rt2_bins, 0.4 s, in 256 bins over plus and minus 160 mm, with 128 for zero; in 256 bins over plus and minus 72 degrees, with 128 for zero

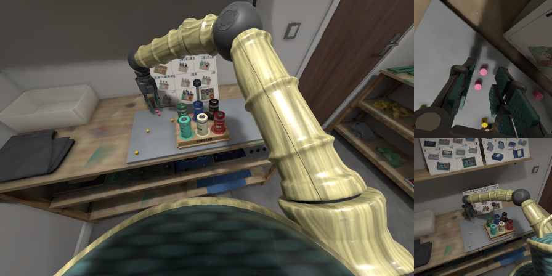R 800 276 900, 0 -1 -100, 54 -84 1, 32. Camera 128 -3 1379, 65 -2 -76, -4 -100 0

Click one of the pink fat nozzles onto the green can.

0 128 129 124 128 128 128 182
